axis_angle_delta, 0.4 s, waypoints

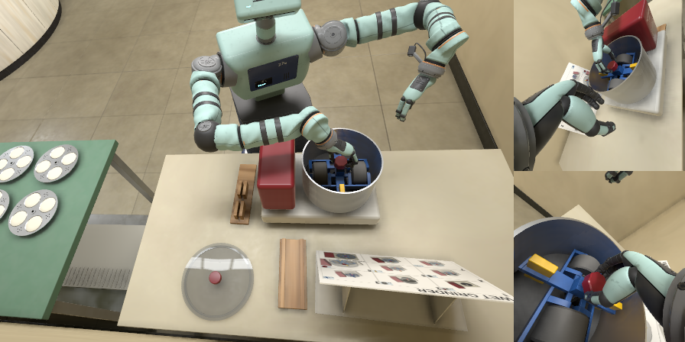R 527 94 208, 0 0 -100, 54 84 0, 33, tips 13 17 104, 18 62 105, 3 63 105. L 486 304 304, 5 3 -100, -53 85 0, 37, tips 13 -14 104, 18 -64 105, 3 -64 106. Base. Camera 959 -200 985, -53 3 -84, 27 95 -13

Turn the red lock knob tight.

right position: 0.1 -0.1 0.0; rotation: -0.53 -0.50 0.69 0.1; gripper: 1.8; thumb: 0.3 2.7 -0.9; index: -0.1 -1.9 -0.6; middle: 0.0 -1.0 -0.3
left position: 0.0 0.0 0.0; gripper: 3.7; thumb: 0.0 0.0 0.0; index: 0.0 0.0 0.0; middle: 0.0 0.1 0.0
base: 0.0 0.0 0.0
